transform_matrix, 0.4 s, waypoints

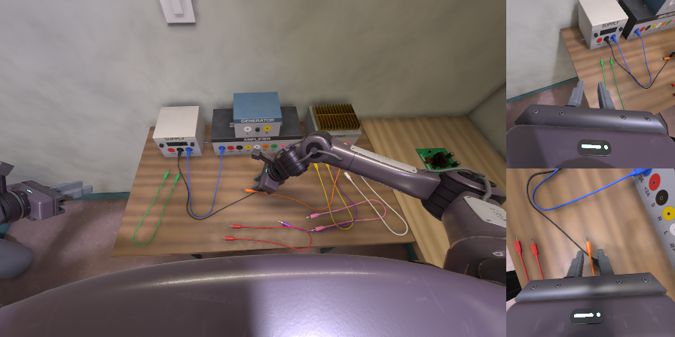R 445 -32 851, 16 47 -87, 95 -31 0, 26. L 389 456 986, 65 -31 -70, -43 -90 1, 27. Base. Camera 122 -2 1476, 53 -3 -85, -6 -100 0
right matrix: 0.267 0.951 0.156 0.445 0.828 -0.309 0.468 -0.032 0.494 0.004 -0.870 0.851; gripper: 0.026
left matrix: 0.631 -0.429 0.646 0.389 -0.294 -0.903 -0.312 0.456 0.718 0.007 -0.696 0.986; gripper: 0.027
base: 0.000 0.000 0.000

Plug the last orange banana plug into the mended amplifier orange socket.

right matrix: 0.212 0.970 0.123 0.447 0.840 -0.245 0.483 -0.025 0.499 0.001 -0.867 0.837
left matrix: 0.632 -0.429 0.646 0.389 -0.294 -0.903 -0.312 0.455 0.717 0.007 -0.697 0.986
